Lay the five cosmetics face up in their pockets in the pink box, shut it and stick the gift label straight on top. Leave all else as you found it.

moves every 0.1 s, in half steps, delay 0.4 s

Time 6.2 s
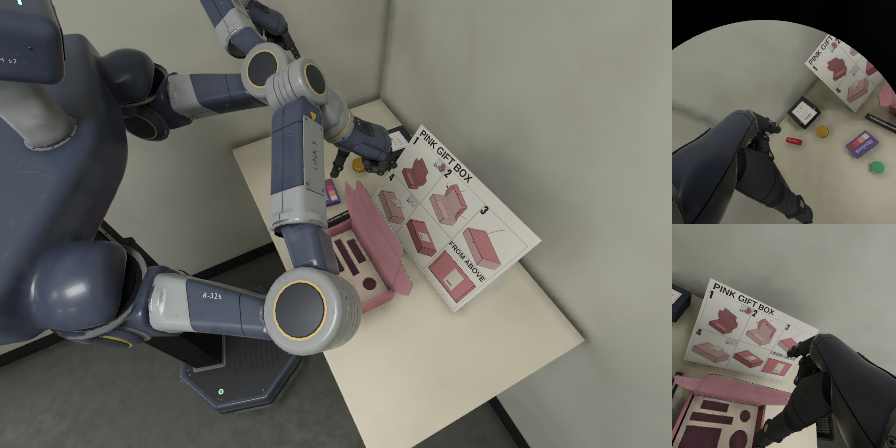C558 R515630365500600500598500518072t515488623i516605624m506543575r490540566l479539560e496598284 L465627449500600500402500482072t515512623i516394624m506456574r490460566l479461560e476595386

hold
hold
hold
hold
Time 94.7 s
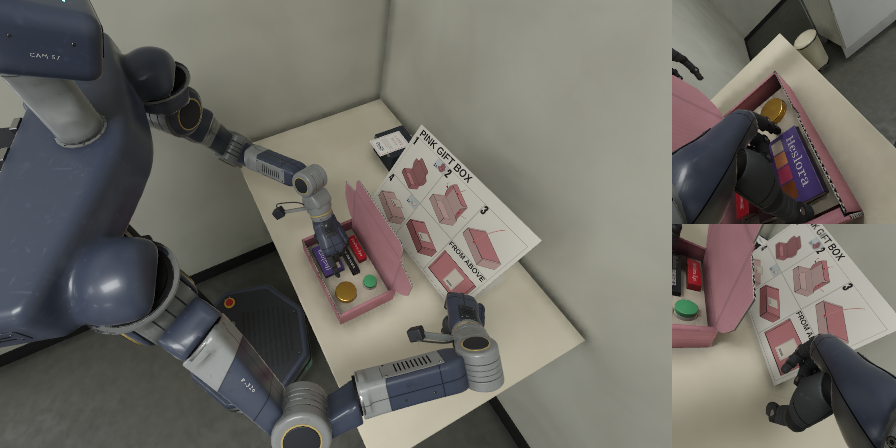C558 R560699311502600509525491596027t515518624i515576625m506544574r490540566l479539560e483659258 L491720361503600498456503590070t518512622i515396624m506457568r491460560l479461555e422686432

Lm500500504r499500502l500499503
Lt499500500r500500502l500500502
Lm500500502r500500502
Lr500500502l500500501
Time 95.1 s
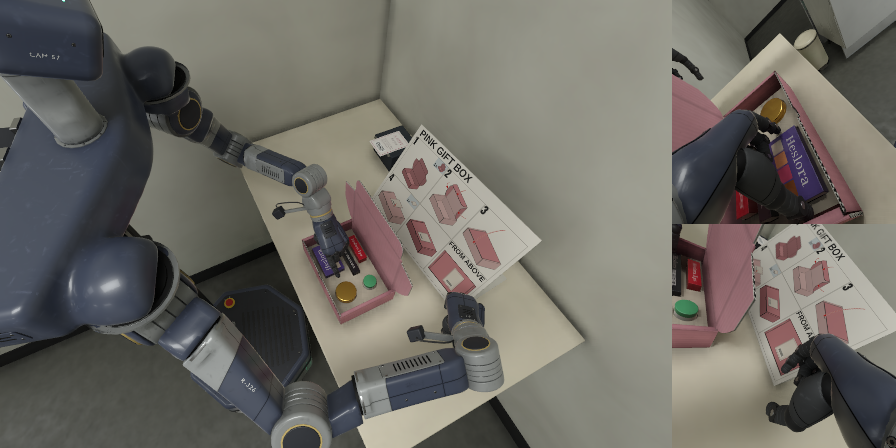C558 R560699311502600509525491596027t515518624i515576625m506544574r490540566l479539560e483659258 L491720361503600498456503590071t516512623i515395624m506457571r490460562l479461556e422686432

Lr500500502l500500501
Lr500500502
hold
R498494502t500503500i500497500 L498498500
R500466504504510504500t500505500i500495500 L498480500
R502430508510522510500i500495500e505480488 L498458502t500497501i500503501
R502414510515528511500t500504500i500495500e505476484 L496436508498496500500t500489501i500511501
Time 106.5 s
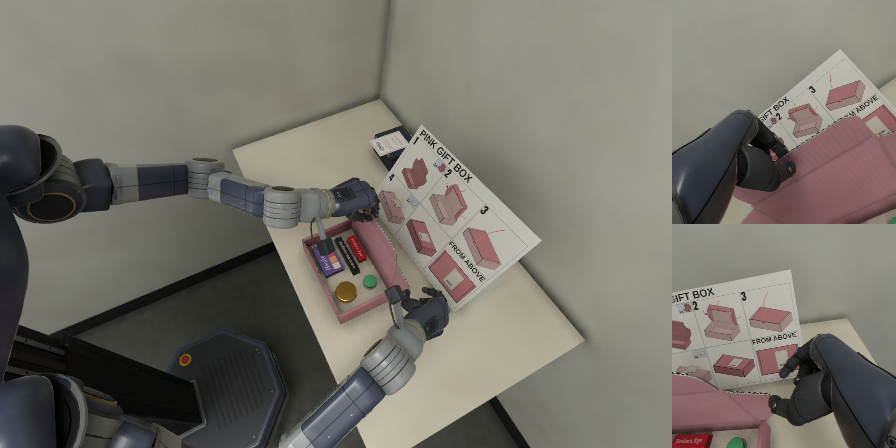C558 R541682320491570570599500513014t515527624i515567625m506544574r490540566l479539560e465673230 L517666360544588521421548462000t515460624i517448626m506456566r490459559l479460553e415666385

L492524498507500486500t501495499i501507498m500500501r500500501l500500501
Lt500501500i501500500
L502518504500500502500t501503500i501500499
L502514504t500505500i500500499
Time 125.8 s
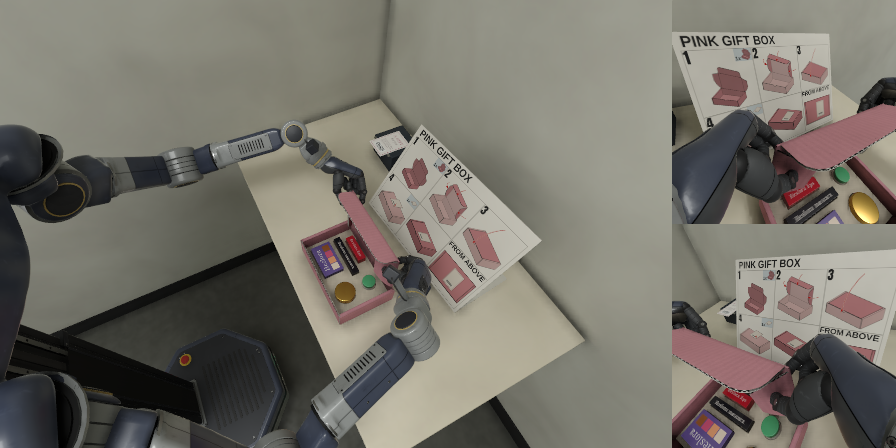C558 R530688339456571556579501561008t514530624i515562624m506545563r490543556l478542551e476664241 L509688382517571432403501476009t515472624i516440625m507455563r490458556l478458551e399667398

R457516484515498469500i500497499m500500502r500500502e437550479 L461516478515500471500i500503499m500500502r500501502e444548462
R461520486515500471500t500502500i500497499l500499501 L463520480515502469500t501500500i500502499m500500502r500500502l500501502
R461522486515500471500t500501500i500498499m500500502r500500502l501499501 L465524482515502469500t501500500i500501499m500500503
R461524486515498471500m500500502l501500502 L465526482515500471500r500500502l500501502
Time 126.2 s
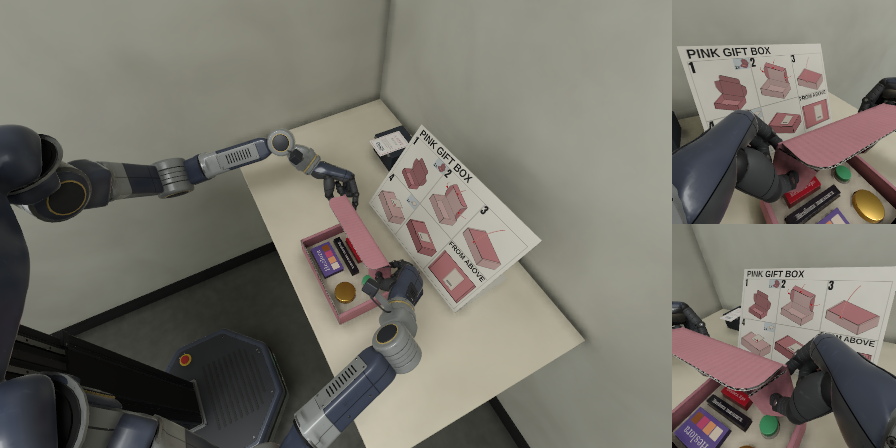C558 R524689335469573562577481561009t514530624i515563626m506544566r490542559l479541553e465674235 L503689380530572438405520477010t514473624i515438626m507456566r490458559l479459554e388677393

R463528486513498471500t500501500i500499500m500500503r500499502 L467528481513500471500i500503500m500500502r500501502
R467530487513500469500t501500500r500499502l500500502 L469530481515502469500t501495499i501507498r500500501
R470532489515500469500i500499500m500500502 L473532483515502469500t502492498i502511497m500500498r500499498l500499498
R472534491515498471500m500500502r500500502 L475534483515500471500t501494499i501508498m500500497r500500497l501499498
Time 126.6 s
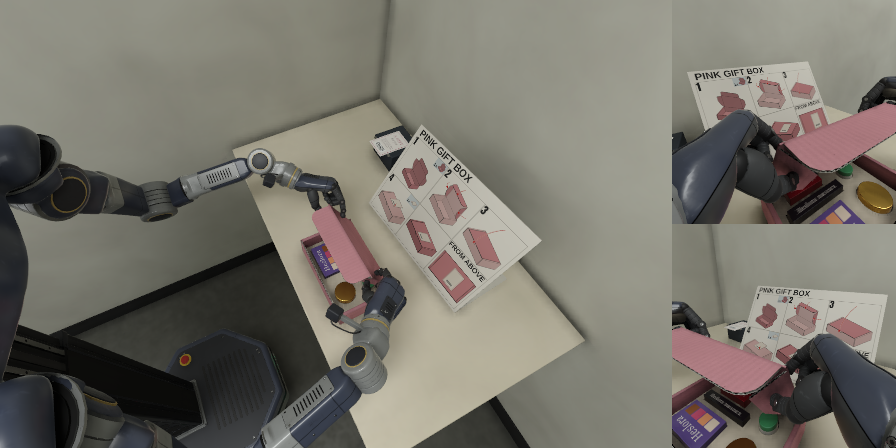C558 R517693332486570570570457557009t514529624i515564625m506544568r490541561l479540555e448685233 L496693377547570446412543480012t514474624i515437625m507456569r490459561l479460556e376687380

R474536491515498471500l500500501 L475538485515500471500r500500497l501499498
R476538493515498469500 L477540487515502469500t501494499m500500497r500499497l500499498
R482530495511500475500m500500501 L483534489511502475500t501496499i501505499
R490516498505500488500 Lt501498499i500503499m500499498
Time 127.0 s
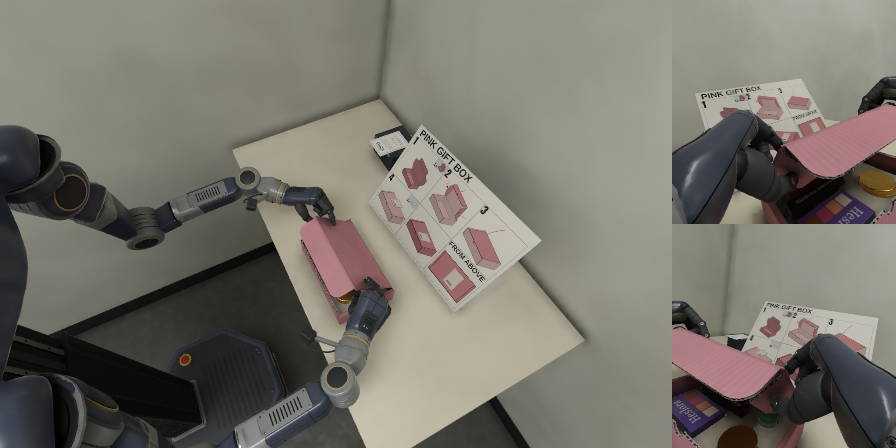C558 R512700329501564577558437551011t513528625i515564625m507543571r490541563l478540557e431693238 L490700374562563454424564486010t514473624i516439625m507456568r490458560l478460555e370693365

R494504502r500500501l501499501 L498508496502500498500t501499500m500500501r500500501
Lt502499500i500502500m499500502r500501502l501501502
Lt502497500m499501503r500501503
Rm500500501 Lt502496499i501504499r500501501
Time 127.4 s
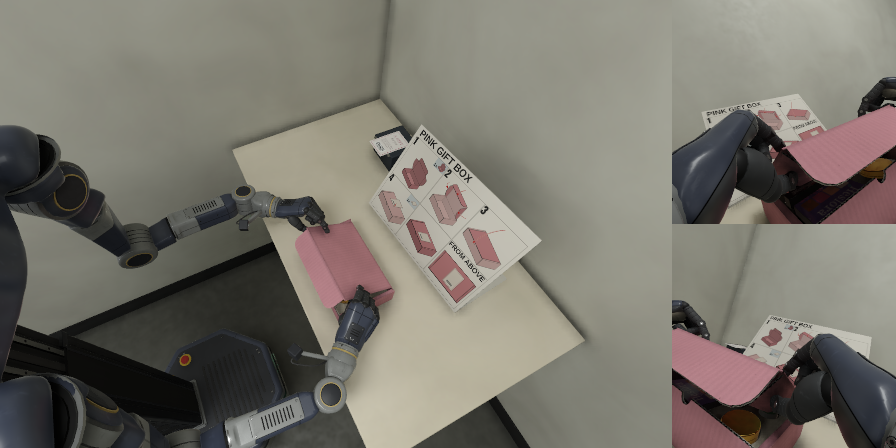C558 R509705328511556582546424546011t513528625i515564625m507543572r490541564l478540558e423695243 L487705372572555458436577492010t514473624i516439625m507456565r490458558l478459553e368695357

Rt502501500 Lt502497500i501503499m500500501
R498496502500500502500t501500500i500499500 L502498498498502504500t501499500i500501500m500499499r500500499
R502490504498500506500t500499500i500501500m500500499 L504492498498500506500t500501500i499500500l500500499
R502488504496500506500t500498500i500502500 L504490500498500506500t500503500i499498500m500500499
R502488504496500506500t500497500i500504500 L504490500496500506500t500504500i500497500
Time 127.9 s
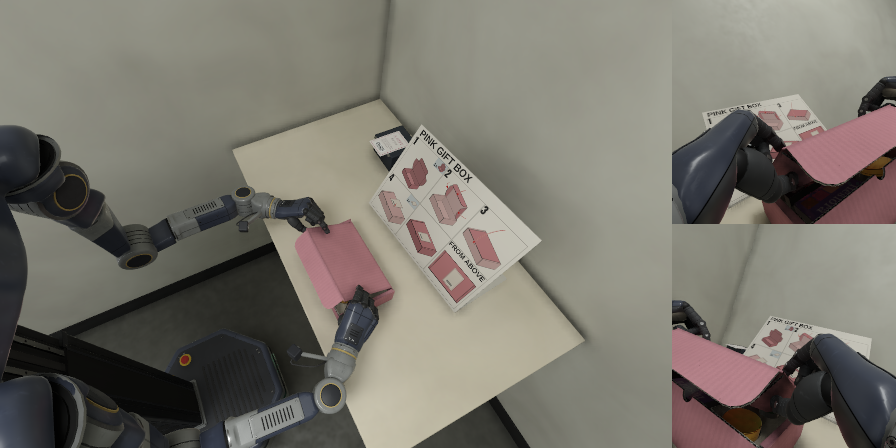C558 R509706328511556582546424546011t513528625i515564625m507543572r490541565l479539559e423695243 L487705372572555459436577492011t514473624i516438626m506457568r490459560l479460555e368695357

R504488504498500506500t501496500i500505500 L506488500496500506500t501505500i500496500
R504488504498500506500t502492500i500508500m500500501 L504488500496500506500t502509500i500489499m500500502r500500502l500500502
R506488496498500506500t504492500m500500502r500500501l500500501 L500490506496500506500i500489499m500501504l500501504
R509490484498500506500 L495490514498500506500t503507500i500491499m500502504
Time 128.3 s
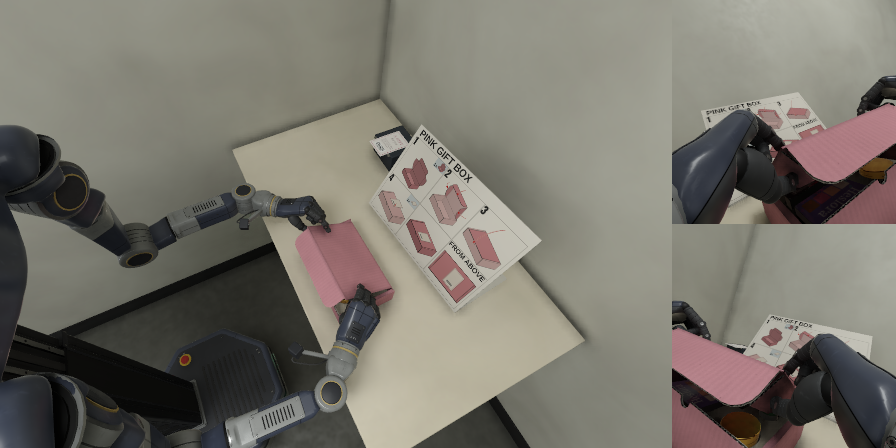C558 R509704328509558581549427547014t512526625i515566625m507543572r490541565l479539559e425694242 L488704373570558457433574491015t513476624i515436626m506456567r490459559l479460554e369694358

R513490471t504497500i500501500e513494483 L487490525i500497500m500500505r500500502
R514486463 L483488533i500502500l500500502
R516470455498500500500t502501500 L480476543t501500500m500499503r499500502e495494528
R514452453496502500500t499500500i500502500 L478466551502502502500t500497500i500501500r500501504e496492540
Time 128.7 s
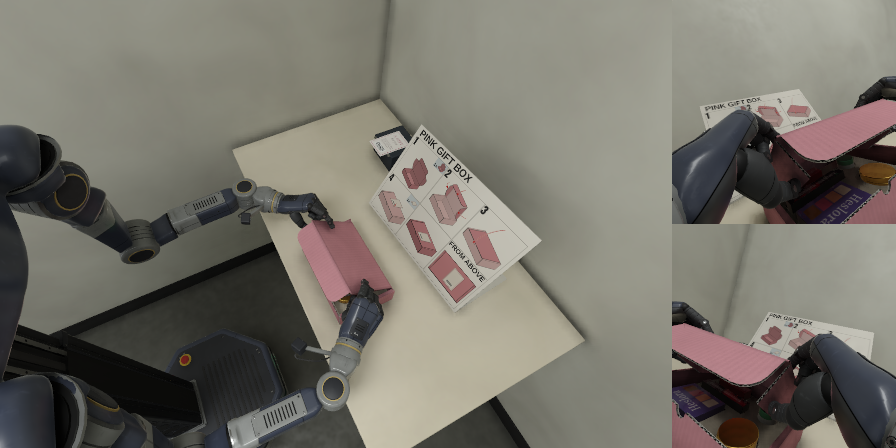C558 R511702328506560580552430549026t514518625i515574626m507543573r490541565l479539559e428694240 L489702374567560456430570489029t514484624i515424625m506457570r490459561l478461557e369694361

R491434470486508505500 L494480546512506509500t499493500i500503500r500501502
R462422496476514507500 L518504535521508519500t500487499i501510499m500500497r500500499l501500498
R453428522470516509500t499500500 L529520527525510521500t500499500i500501500m500499500r500500501l501500501
R456442542468518509500 L533526523527510521500i500496500m500500501
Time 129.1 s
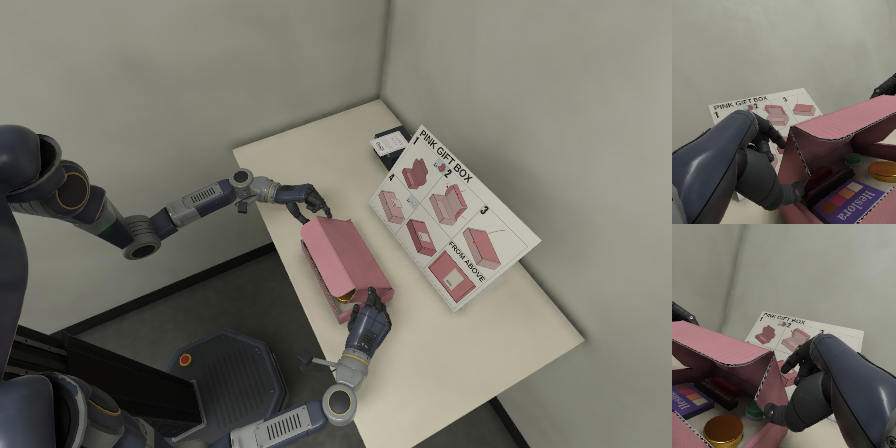C558 R515697320506561579553431549028t517516625i515575626m507543574r490541566l479539560e429693237 L485698382566561456429569489031t516487624i515424625m506457574r490459563l478461559e368693366

R462456558468518509500 L535528516527510523500
R469466567470520509500 L535528516527510523500
R475472577470520509500 L535528516527510521500
R480476585470520509500 L535528516527510521500
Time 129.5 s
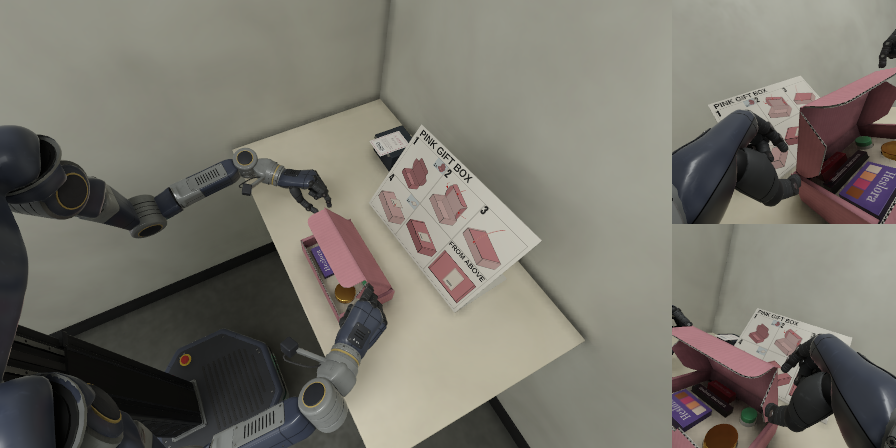C558 R508682320509575565562445555029t515516625i515577626m507543574r490541566l479539560e430692235 L489700390554575463420560505021t516479624i516429625m506456573r490460565l479461559e374687382

R480480591470520509500 L535530514527510521500
R480484595472520509500 L534532509527510521500
R480484599472520507500e581418623 L532534495523508517500e555462516
R478486599470518507500e558410632 L529536479517506511500e546474502
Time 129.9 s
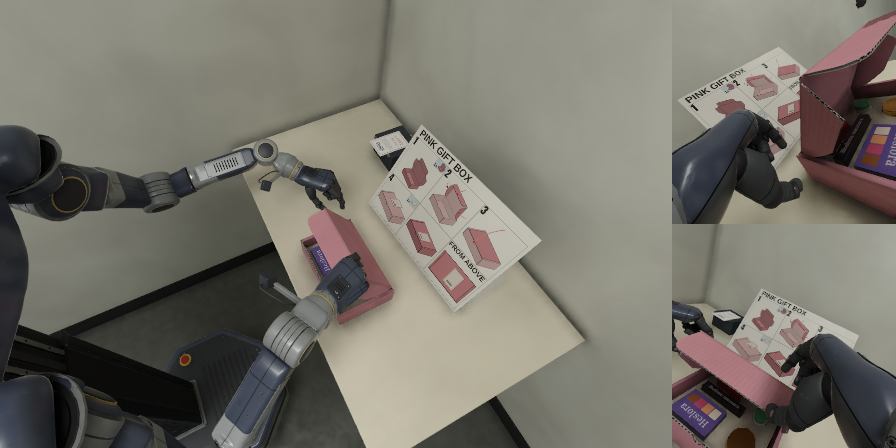C558 R501675336511589544573463557029t515516625i515577626m507543574r490541566l479539560e455684242 L497707395537590476412542523028t515483624i515424625m506457574r490460566l479461560e384678393

R478486597470518509500e530410637 L522532465508504506500
R480486591470518509500 L516524459
R484490557482512505500 L507514472
R491496518
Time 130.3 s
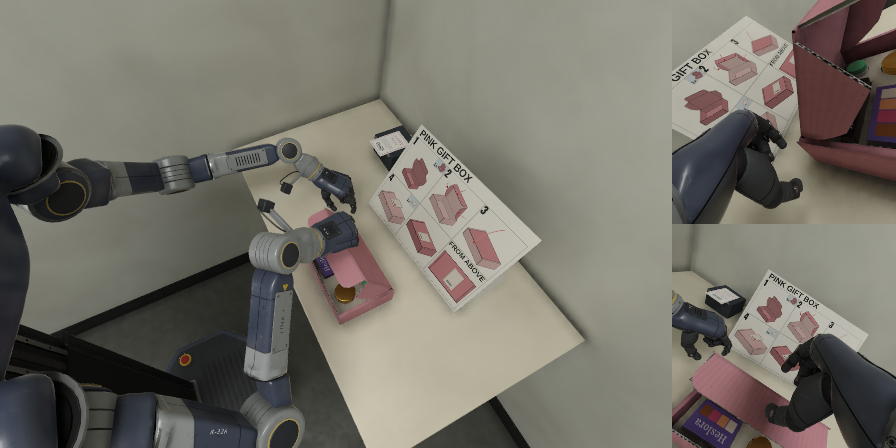C558 R498672357510597521584481551029t515516625i515577626m507543574r490541566l479539560e473666269 L504716396521597491409523535028t515483624i515424625m506457574r490460566l479461560e396670396

R498500496
hold
hold
hold
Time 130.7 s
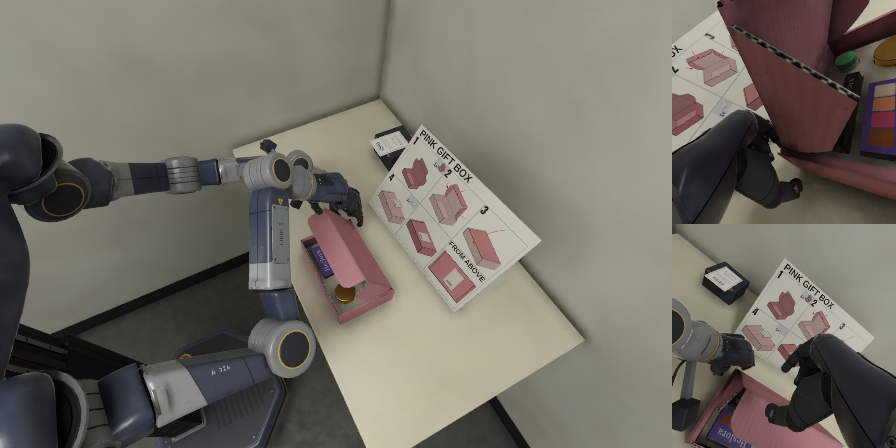C558 R494670372506600502590494544029t515516625i515577626m507543574r490541566l479539560e473654287 L507721391520598492409521537028t515483624i515424625m506457574r490460566l479461560e398671394

hold
R498500498
hold
hold
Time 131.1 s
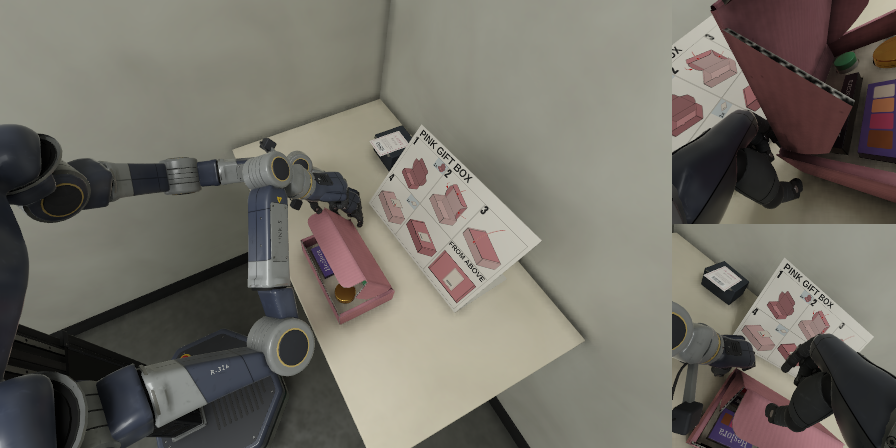C558 R494670372506600503590493544029t515516625i515577626m507543574r490541566l479539560e473655287 L507721390520598492409521537028t515483624i515424625m506457574r490460566l479461560e398671394

R492524494 L494498494
R484546493 L490498492
R488546493 L488498493502500502500
R496538494 L490498492
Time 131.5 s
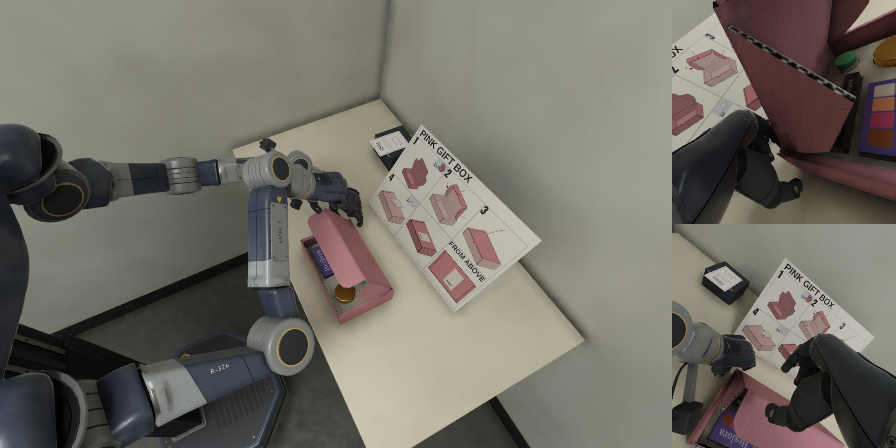C558 R494671372506600503590493544029t515516625i515577626m507543574r490541566l479539560e473655287 L507721390520598492409521536028t515483624i515424625m506457574r490460566l479461560e398671394

R496534496 L494498494500500500500
R494530494t500501500i500499500
R494530494t500507499i500494499
R494528494500500498500t501514498i501487498m500500497r500500497l500500498
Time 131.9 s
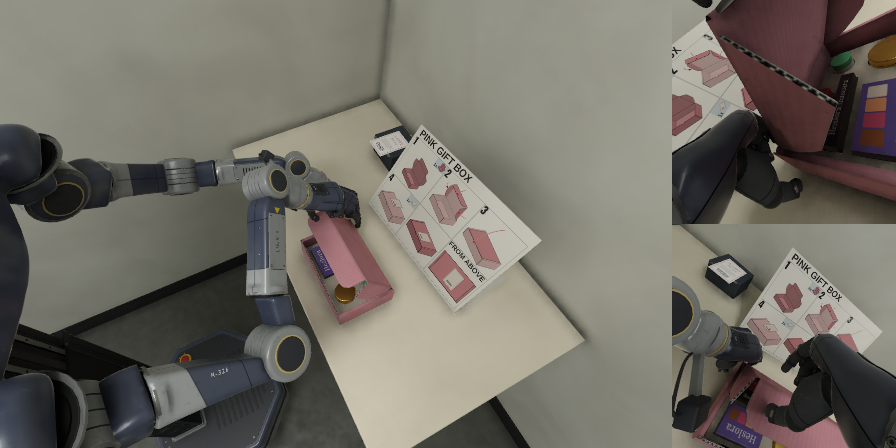C558 R492680371506600503590493544029t515516625i515577626m507543574r490541566l479539560e470660284 L505720389519598493409520537028t515483624i515424625m506457574r490460566l479461560e396672394

R494528494504500492500t502522496i502481496l501500497e497516484
R492526492507500484500t502520496i502483496m500500497r500500497
R488526491511500477500t501509498i501495499m500500497r500500497l501501497
R488526491513500473500t500505499i500499500r500500498l500500498
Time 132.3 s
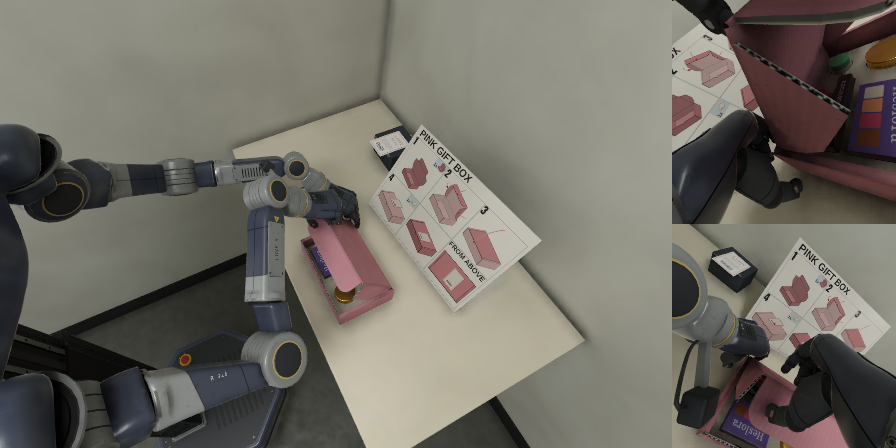C558 R491687370506600503590493544023t515520624i515571625m507543573r490541565l479539559e469664283 L505721389519598493409521537028t515483624i515424625m506457574r490460566l479461560e396672394

R486528491515500471500t500501500i500501500m500500501r500500501l500500501
R484528491513500471500t499500500
R483530489513500473500i500501500 Li500502500
R485532489513500473500t500501500
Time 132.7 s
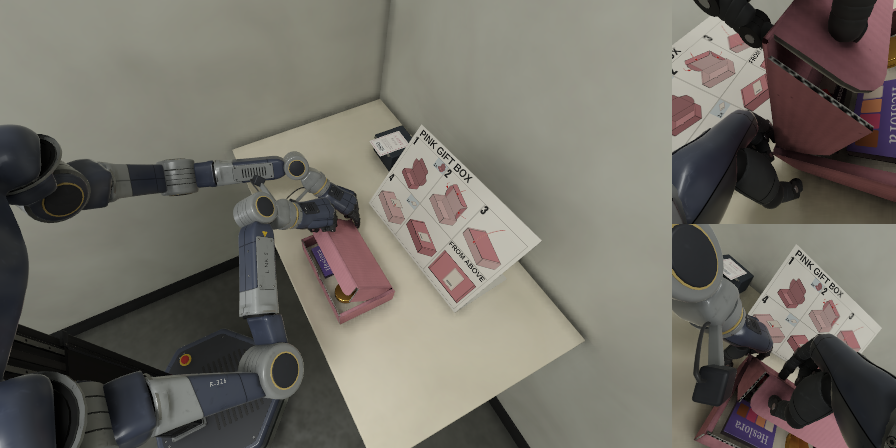C558 R489692369522597511587476543013t516525623i516563623m507543569r490541561l479539555e466670277 L505720389519598493409521537028t515483624i515423625m506457574r490460566l479461560e396672394

R485530489513500473500e483520477 Li500503500
R486530491513502475500
R488532491513502475500t500502500 Li501504500
R490534492511500477500t500503500
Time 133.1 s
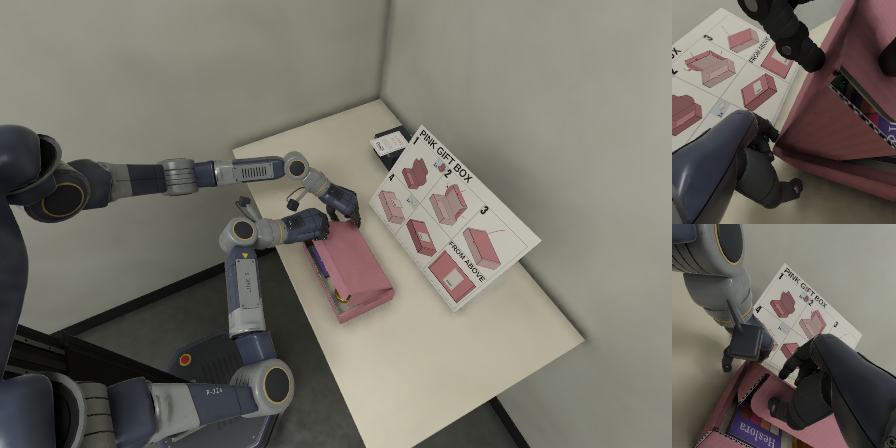C558 R485698368541589520580454540015t515523623i516564623m507543571r490541563l479539557e461677270 L505721389519598493409521536029t515483624i515422625m506457574r490460566l479461560e396672394

R492532494507500484500i500499500 Li501504500
R494530494504500490500 Li501505500
R498520494496500506500
R502508496489500523500t501503499
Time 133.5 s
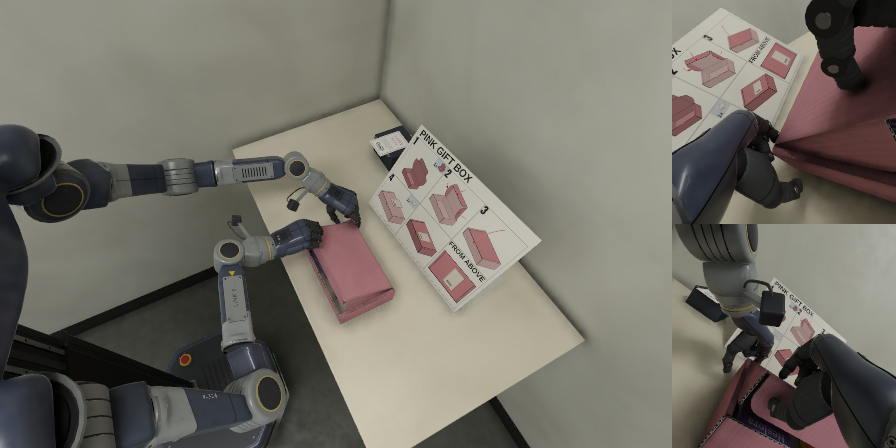C558 R483704366556578528570438535015t515524624i516565623m507543571r490541563l479539557e457681267 L505720389519598493409521536029t515483624i515422625m506457574r490460566l479461560e396672394

R502500498485502531500t501504499 Li501505500
R500498498483502533500t501506499i500498500e515488513
R500500498483500533500t500506499i500497500
R500504496483500533500
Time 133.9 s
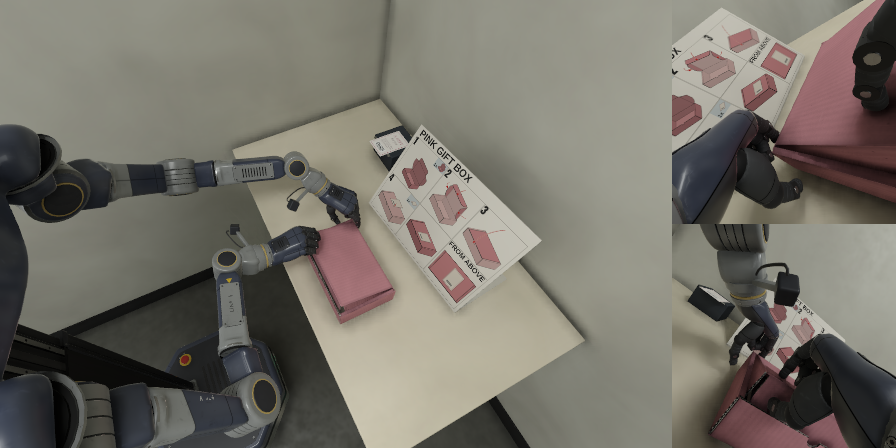C558 R481708366552581526573442536017t515523624i516565624m507543571r490541563l479539557e456682266 L505720389519598493409521536028t515483624i515423625m506457574r490460566l479461560e396672394

R498508496483500533500
R498508498485500531500i500497499
R498506498491500520500t500501500
Ri500496499
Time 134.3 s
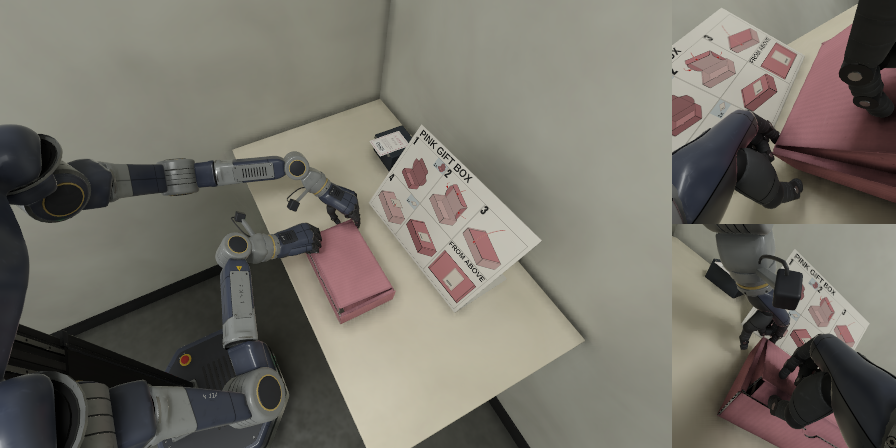C558 R480709365530594514585466542013t516527623i516565624m507543571r490541563l479539557e459680269 L505721389519598493409521536028t515483624i515424626m506457574r490460566l479461560e396672394

hold
Rt500499500 Li500501500
Rt500498500
hold
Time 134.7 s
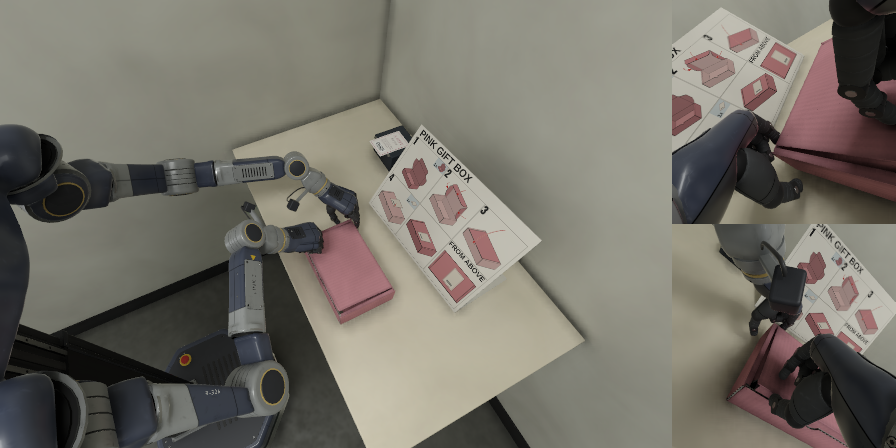C558 R480710365516598507588483544011t516528623i516565624m507543571r490541563l479539557e460678272 L505721389519598493409520537027t515483624i515426626m506457574r490460566l479461560e396672394

Rt500499500 Li499500500
L500500496
Li500499500
hold
Ri501498499 Li500499500
Li500499500
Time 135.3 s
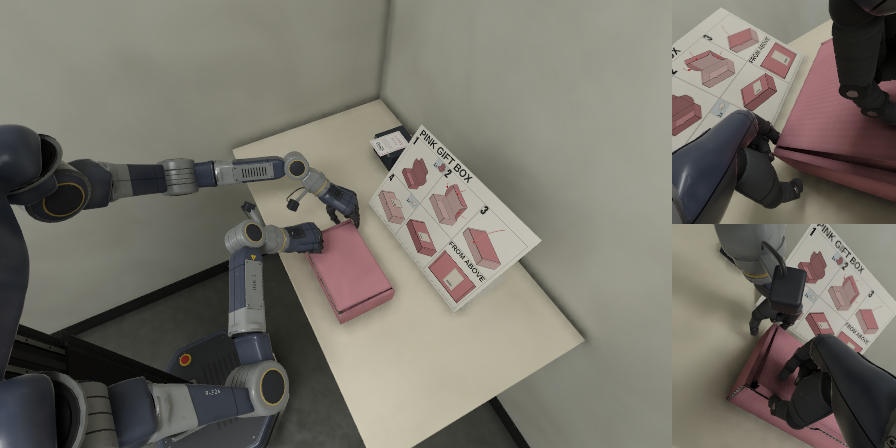C558 R480710365516598507588483544013t516526623i516564624m507543571r490541563l479539557e460678272 L505721389519598493409520537027t515483624i515425626m506457574r490460566l479461560e396672394

R498504496500500502500 L498492504
R498512496498500506500i500499500 L499484516
R500516496496500508500e506494502 L495472528
R500518496496500508500 L484462537
R502514496496500506500 L478448537500498498500
L477436533500494496500
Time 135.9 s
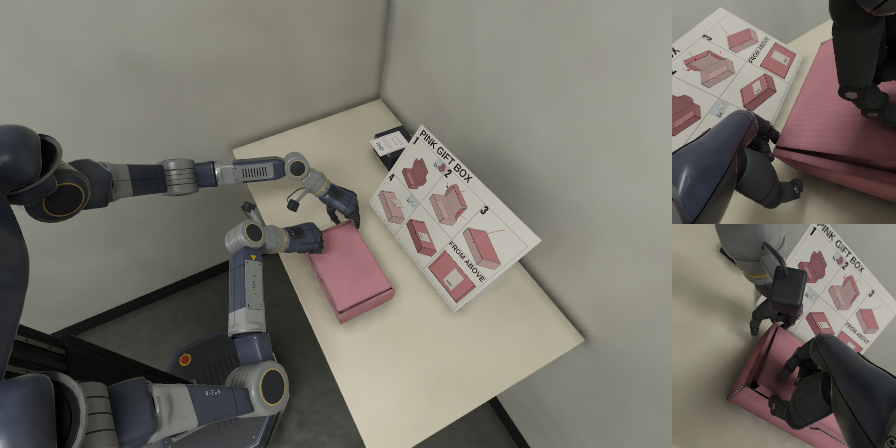C558 R480711365514599507589484544012t516526623i517563623m507543571r490541563l479539557e460678272 L505720390519598493409520537028t515483624i515424626m506457574r490460566l479461560e396671395

R498486496500498500500t500501500i500501500 L481426523500490494500e475486523
R500460492 L491414512502486490500
R507444476500492500500t500501501i499504502m499500503r500500503l500500502 L496408504501482486500
R514450445498478500500t500509499i500496500m499500501r500500501l500500501 L496406498499480486500
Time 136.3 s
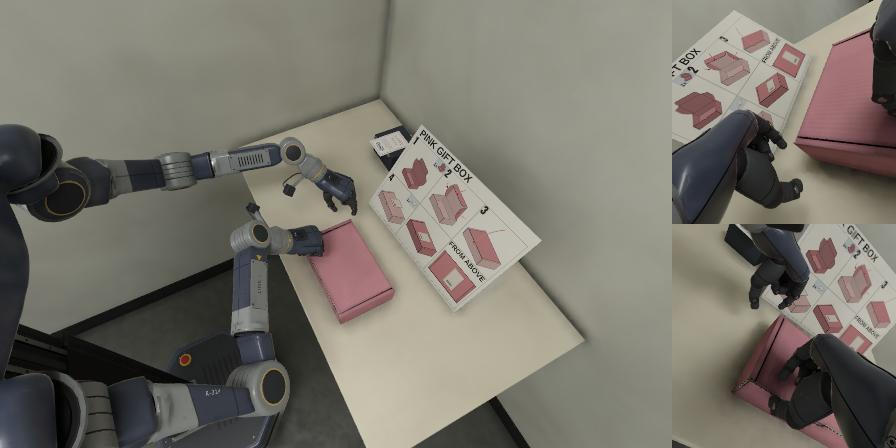C558 R480714364509599504589490544012t516526623i516562623m507543571r490541563l479539557e460677272 L502710398521598493409522535028t515483624i515424626m506457574r490460566l479461560e392669399

R519460425498468502500t500502500i499502501m500500503r500500502l500500502e510512419 L496406498499480486500
R523464421498466502500t499497501i499504501e506508414 L498406498501480486500
R525464425498466502500e504502420 L498428498501484488500
R527460429496466500500e505494428 L498466498
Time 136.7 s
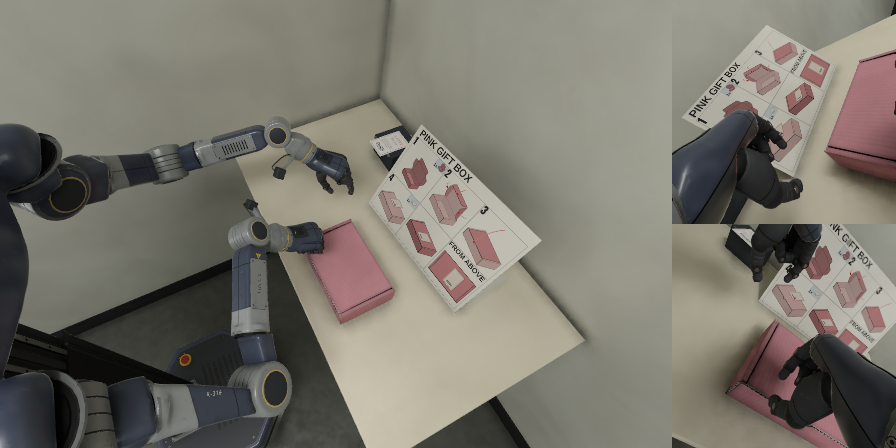C558 R481706361509599505587490549012t516527624i516565624m506543572r490540565l479539558e462678266 L500691402530595496408530524028t515483624i515424626m506457574r490460566l479461560e386668402

R522468445496474500500e506492448
R511484474498488500500
hold
hold
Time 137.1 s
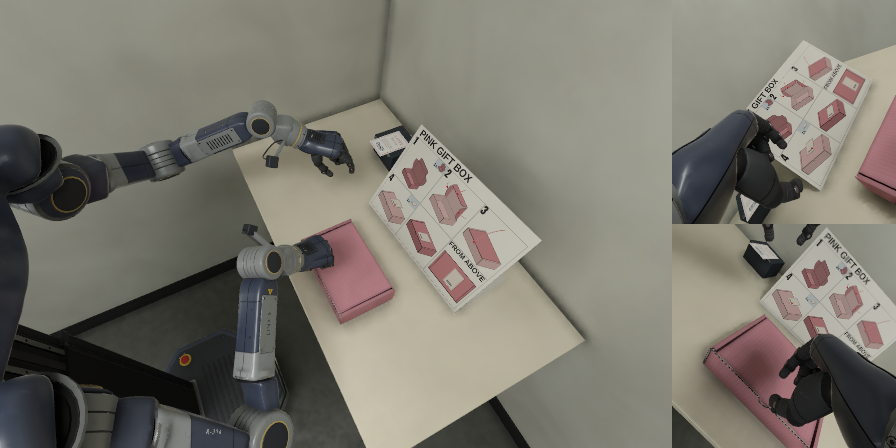C558 R486698344507600505571492570015t515526624i515568625m507543574r490540566l479539560e463678248 L500674401539592501408538512028t515483624i515424626m506457574r490460566l479461560e385667403

hold
L498498498i500498500
Lt499506501i501491501m499499511
Lt499517501i504482501m498485534
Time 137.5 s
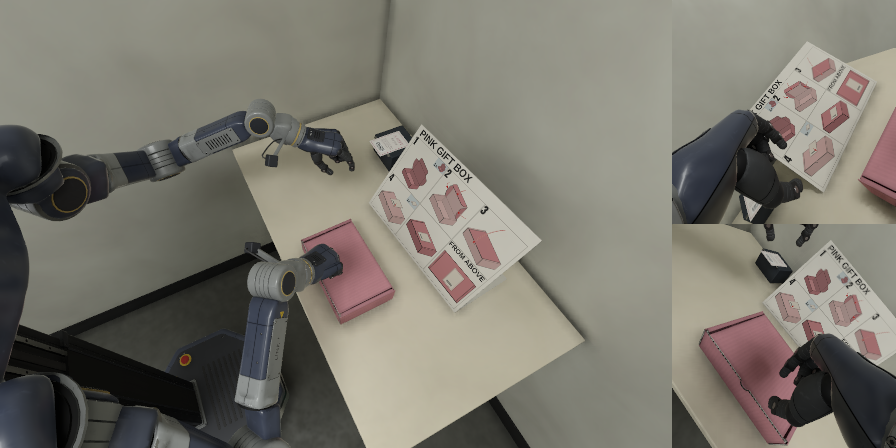C558 R488695339506600504565492576015t515525624i515568625m507543574r490540566l479539560e464678245 L500674402538592501408538513028t515483624i515424626m506457574r490460566l479461560e385667403

Lt500523500i507476499m499463547
Lt500522498i505483498m500443537
Li505490499m502457517
Li503495499m502475502
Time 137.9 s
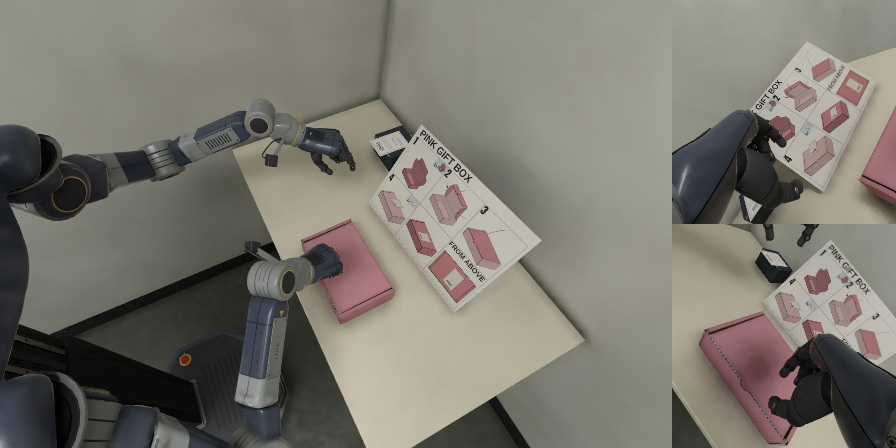C558 R488695339506600504565493576015t515525624i515568625m507543574r490540566l479539560e464678245 L500674402538592501408538513039t515490625i516414627m505456589r490460566l479461560e385667403

Lt500502499i502497499m501488499
hold
hold
hold
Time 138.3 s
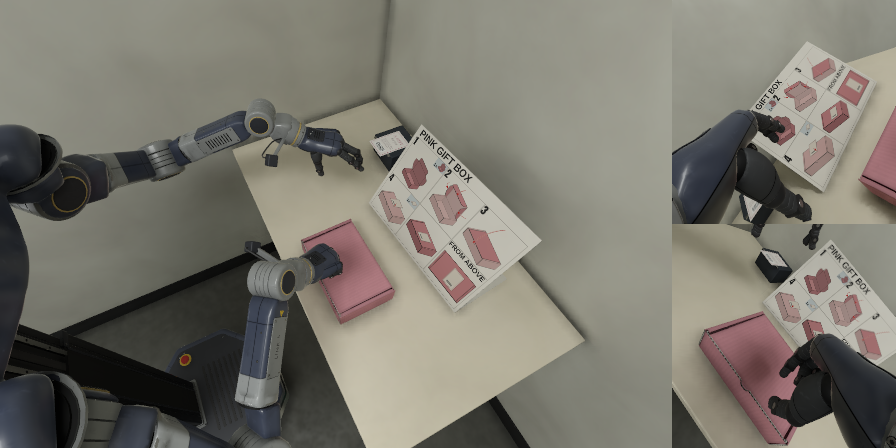C558 R488695339506600504565493576015t515525624i515568625m507543574r490540566l479539560e464678245 L500674402538592501408538513096t515511623i523395625m506401626r490460566l479461560e385667403

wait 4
L498498500500490494500t500487502i500505500m500507500
L496496500499480486500t500482502i500510500m500513500
L496494500501478484500t500484501m500513500
L496494500501480484500t500488500m500512500
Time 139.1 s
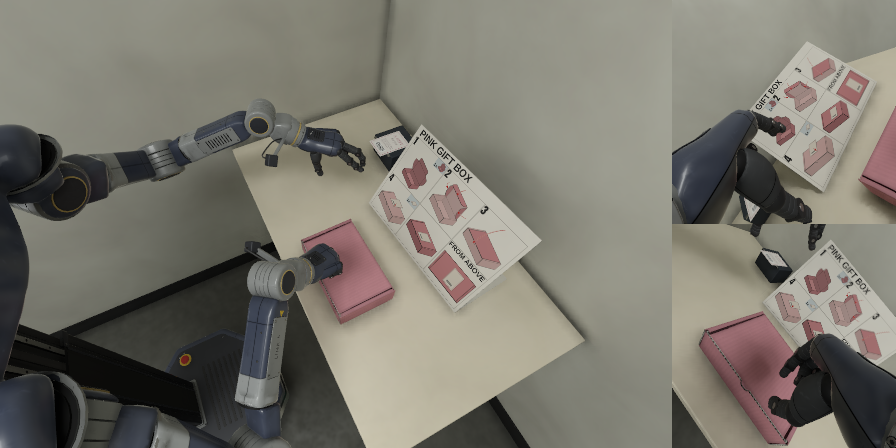C558 R488695339506600504565493576015t515525624i515568625m507543574r490540566l479539560e464678245 L500674402538592501408538513096t515512623i524398625m506394625r490460566l479461560e385667403

L498496498502486490500t500488500i500507499m500512500
L498498498t500485500i500510500m500512500e498502498
Lt500487500i500511500m500512500
Lt500490500i500511500m500512500
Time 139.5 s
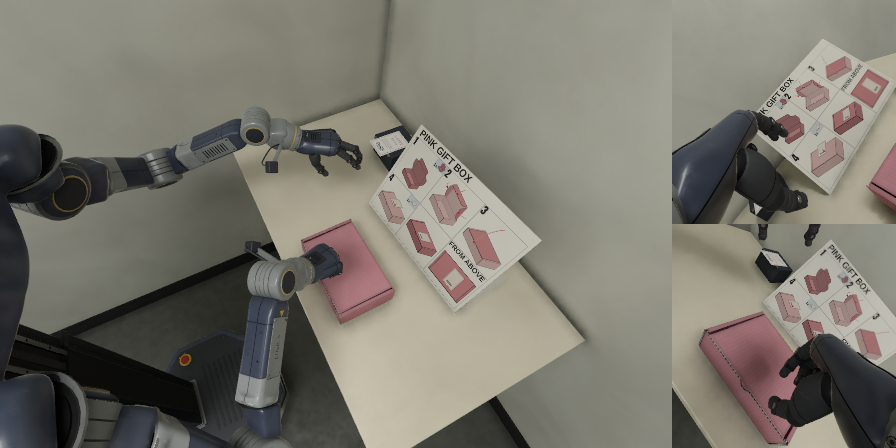C558 R488695339506600504565493576015t515525624i515568625m507543574r490540566l479539560e464678245 L500673403547588507412547500072t515495625i523408626m506407625r490460566l479461560e382674398

L498498498t500491500i500511500m500512500
Lt500498500i500512500m500511500
Lt500497500i500506500m500505500
Lt500498500i500506500m500504500
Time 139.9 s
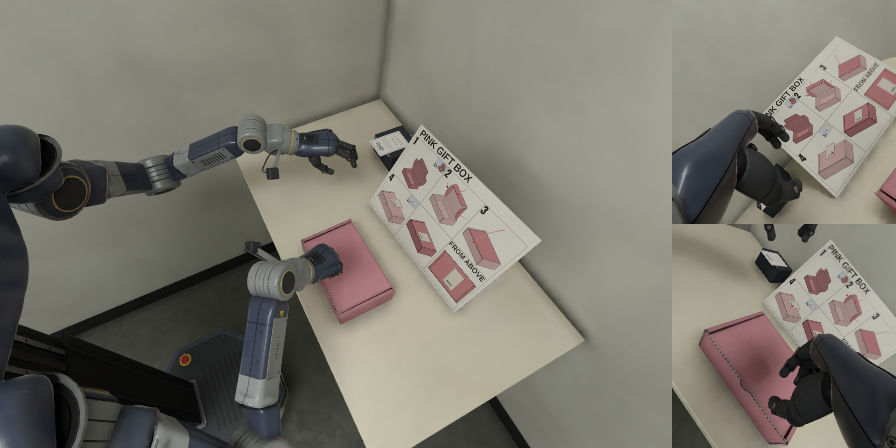C558 R488695339506600504565493576015t515525624i515568625m507543574r490540566l479539560e464678245 L500673403549587509413549497044t515479625i523419626m506422625r490460566l479461560e381674398

Lt501496499i500502499m500501499r500500499l500500499
Lt501488497i500506498m500506498r500500497l500500498
Lt500496499i500503499m500502499r500500499l500500499
Lt501492498i500505499m500504499r500500498l500500498
